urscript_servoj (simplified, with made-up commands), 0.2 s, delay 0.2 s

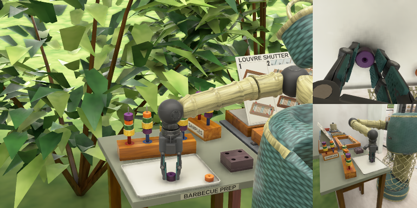R joints 97 9 84 104 96 83 -64, 583 208 34, 0 0 -100, -37 -93 0, 33. Torso joints 568. Camera -918 760 891, 89 -30 -35, -32 -95 -1
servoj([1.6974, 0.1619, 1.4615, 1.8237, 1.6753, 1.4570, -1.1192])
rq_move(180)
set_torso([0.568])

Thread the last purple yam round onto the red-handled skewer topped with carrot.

servoj([1.7403, 0.1721, 1.5144, 1.7932, 1.7326, 1.5115, -1.1567])
rq_move(193)
